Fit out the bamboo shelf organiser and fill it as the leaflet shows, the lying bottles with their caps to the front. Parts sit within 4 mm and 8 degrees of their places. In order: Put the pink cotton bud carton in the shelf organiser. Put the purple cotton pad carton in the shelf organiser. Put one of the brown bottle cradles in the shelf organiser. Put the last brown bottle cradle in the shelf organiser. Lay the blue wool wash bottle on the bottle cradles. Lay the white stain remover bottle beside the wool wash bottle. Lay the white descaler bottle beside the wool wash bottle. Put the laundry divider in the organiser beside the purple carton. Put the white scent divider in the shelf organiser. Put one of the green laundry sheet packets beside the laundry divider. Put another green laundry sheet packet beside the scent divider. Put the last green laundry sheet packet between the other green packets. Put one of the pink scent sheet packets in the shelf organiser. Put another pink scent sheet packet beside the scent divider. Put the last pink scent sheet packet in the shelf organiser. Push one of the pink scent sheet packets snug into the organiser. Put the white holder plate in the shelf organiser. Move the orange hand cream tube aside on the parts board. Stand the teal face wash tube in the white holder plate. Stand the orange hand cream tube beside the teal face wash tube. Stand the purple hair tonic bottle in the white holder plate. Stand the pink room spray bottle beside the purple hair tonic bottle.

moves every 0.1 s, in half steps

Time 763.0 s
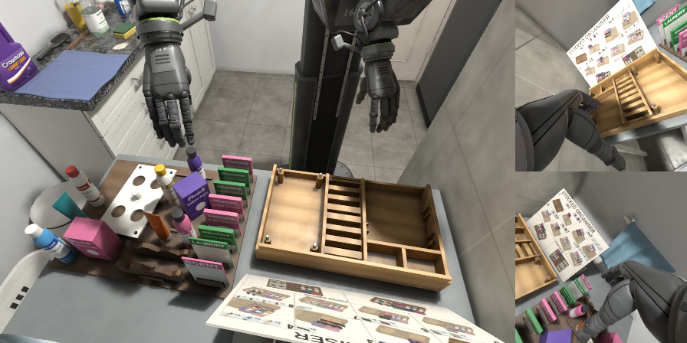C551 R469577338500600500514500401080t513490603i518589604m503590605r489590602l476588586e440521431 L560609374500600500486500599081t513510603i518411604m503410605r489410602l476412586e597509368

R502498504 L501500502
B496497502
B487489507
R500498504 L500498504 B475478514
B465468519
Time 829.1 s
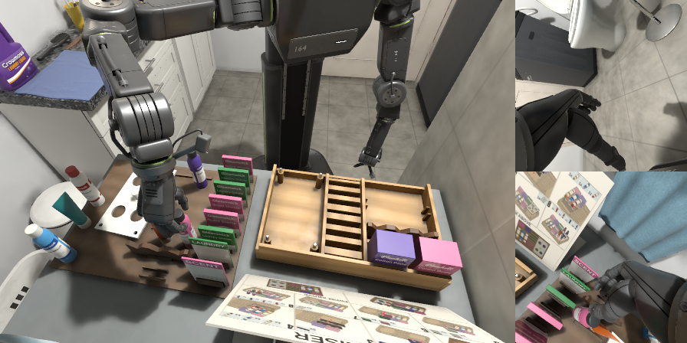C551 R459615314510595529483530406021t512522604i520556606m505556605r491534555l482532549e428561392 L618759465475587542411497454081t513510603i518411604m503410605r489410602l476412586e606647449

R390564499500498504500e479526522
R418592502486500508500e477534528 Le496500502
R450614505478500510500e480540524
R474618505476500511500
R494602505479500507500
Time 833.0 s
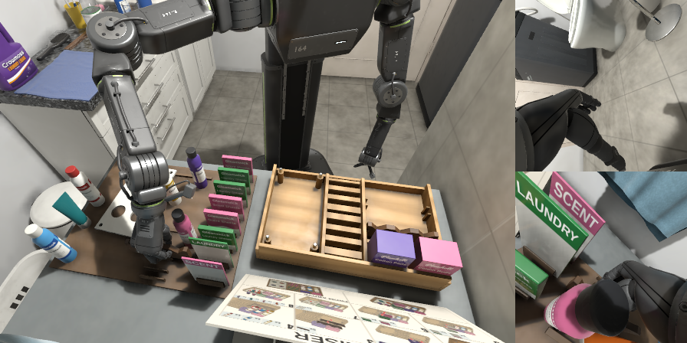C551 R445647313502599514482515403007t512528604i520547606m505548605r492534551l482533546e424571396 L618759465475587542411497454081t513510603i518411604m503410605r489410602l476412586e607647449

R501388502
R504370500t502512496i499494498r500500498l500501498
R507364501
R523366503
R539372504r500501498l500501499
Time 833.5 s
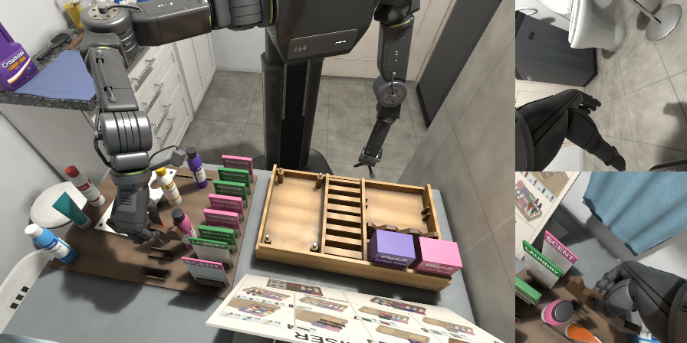C551 R446621313503599514481514403007t512528604i520548606m505548605r492534549l482534544e422568400 L618759465475587542411497454081t513510603i518411604m503410605r489410602l476412586e607647449

R570392504e515464480
R596414503
R618448504
R630476505
R635498507
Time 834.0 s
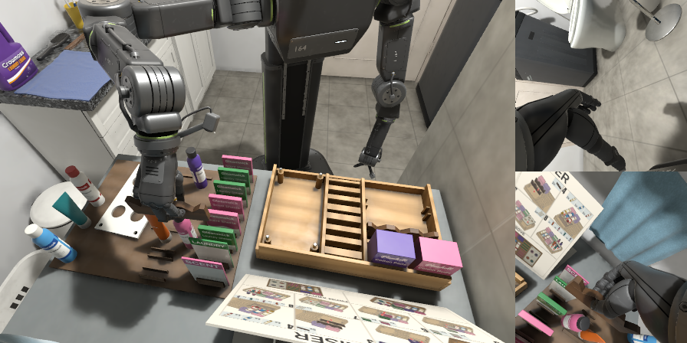C551 R465605314502599514481514403007t512528604i520548606m505548605r492535548l482535543e427561394 L618759465475587542411497454081t513510603i518411604m503410605r489410602l476412586e606647449

R638508508e552472441
R638512508e559470441
R637514511e568460441
R636514513e575462442
R635514516e582466443
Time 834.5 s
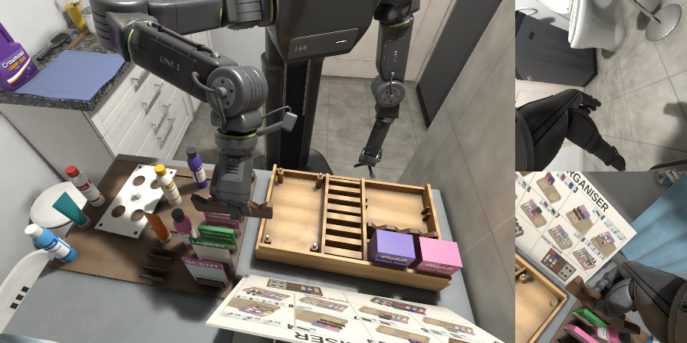C551 R494608315502599515481515403007t512528604i520548606m505548605r492535548l482535543e440554381 L618759465475587542412497454081t513510603i518411604m503410605r489410602l476412586e605647449

R634514519e590462446 Le505500498
R634514520501502497500e598464449
R633514523
R634516525e608474458
R632516526500500500500e613474464
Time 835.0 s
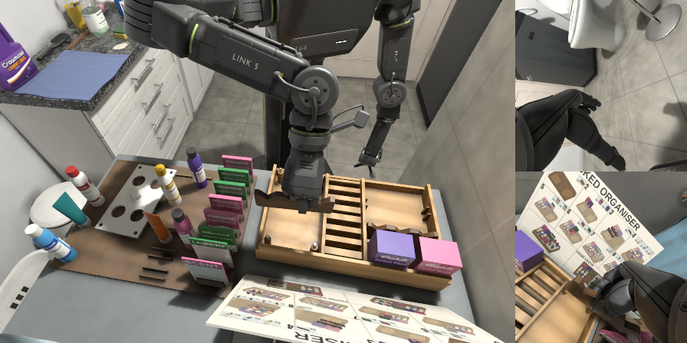C551 R523611320503599515480515403007t512528604i520548606m505548605r492535548l482535543e460547371 L618760465475587542411497454081t513510603i518411604m503410605r489410602l476412586e606647449

R631514528e618482469
R630512531e616494474
R629514534e620494483
R630516536e624490492
R628516536e624496499 Le500500500
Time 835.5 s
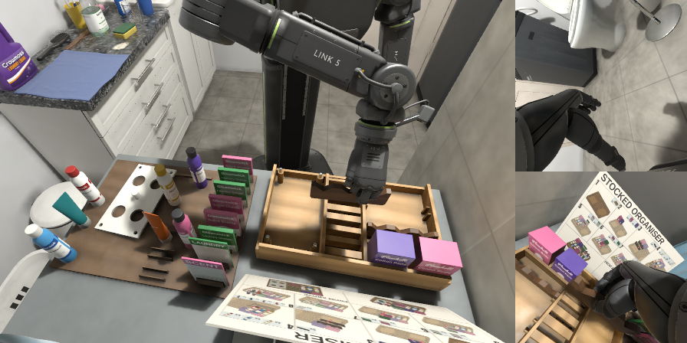C551 R551615326502599515480516403007t512528604i520548606m505548605r492535548l482535543e486544366 L618760465475587542411497454081t513510603i518411604m503410605r489410602l476412586e606647449

R629514538e622510502
R627518539i499492497r500501499l500500499e617524506
R624530541
R614546538e601566505
R591570531e576594498
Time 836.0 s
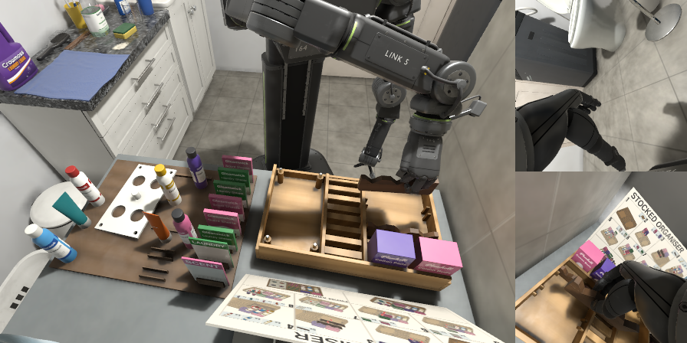C551 R578621334502599515480516403007t512528604i521547606m505548605r492536547l481535542e511549368 L618760465475587542411497454081t513510603i518411604m503410605r489410602l476412586e606647449

R563588522e551614492 Le502500499
R532586512e525606491
R511570506e508584494
R501540502 Le498500501
R496518502
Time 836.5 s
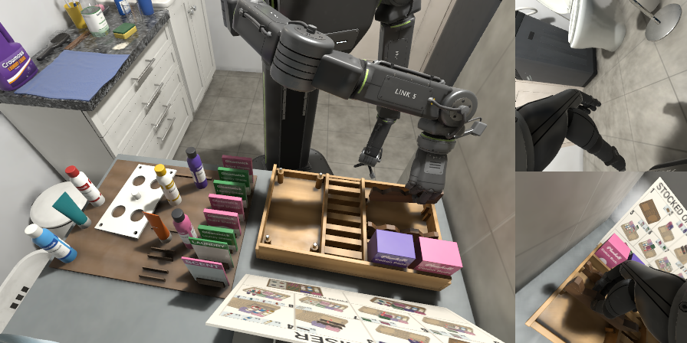C551 R587636337502599516480516403007t512528604i521547606m505548605r492536547l481535542e518569367 L618760465475587542411497454081t513510603i518411604m503410605r489410602l476412586e607647449

hold
hold
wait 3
R496498502
R494500501
hold
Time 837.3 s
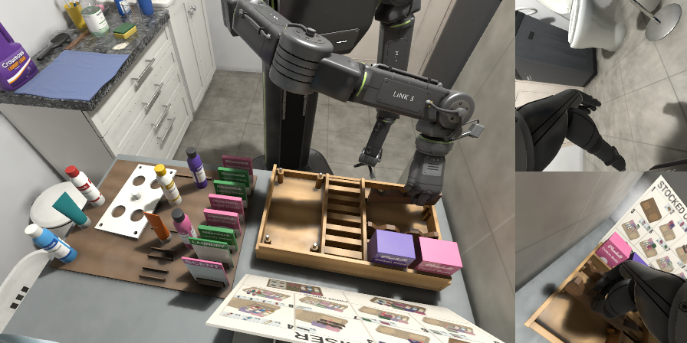C551 R587637337503599515481515403007t512528604i521547606m505548605r492536547l481535542e517569366 L618760466475587542411497454081t513510603i518411604m503410605r489410602l476412586e606647449

hold
hold
hold
R498496501497504503500
R498496501494506507500t503512496m500495498
R500496500493508510500
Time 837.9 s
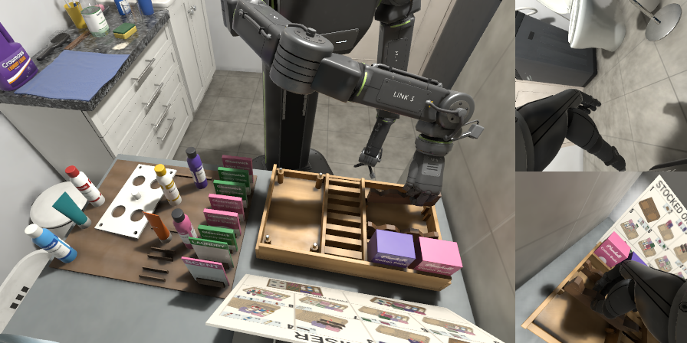C551 R586637337501599514479514403007t512528604i521547606m505548605r492536547l481535542e518569367 L618760465475587542411497454081t513510603i518411604m503410605r489410602l476412586e606647449

R500498500492508510500e530490513
R500498500492508510500
R500496500493506508500e529482515
hold
R498498501497502503500
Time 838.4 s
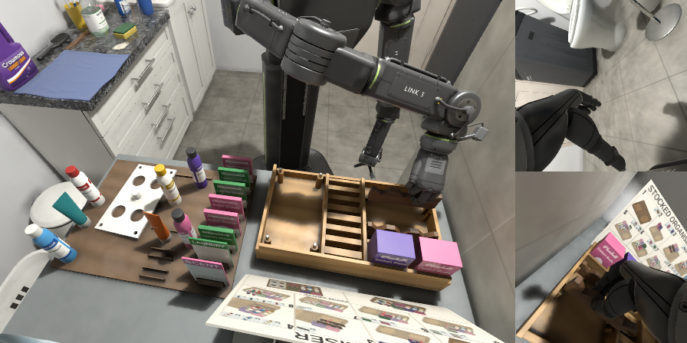C551 R587637337495600509473507404007t513528604i521547606m505549605r492536547l481535542e524567369 L618760466475587542411497454081t513510603i518411604m503410605r489410602l476412586e606647449

hold
R496498502
hold
hold
R498500501500498500500
R498502501498496501500
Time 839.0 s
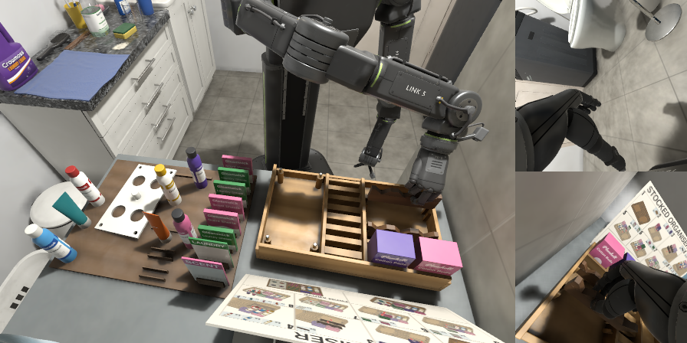C551 R587637336494600508473506404007t513528604i521547606m505549605r492536547l481535542e524566370 L618760466475587542411497454081t513510603i518411604m503410605r489410602l476412586e607647449

R496510502
R496518502
R496524502
R498524501e504528498
R499524503e502530499
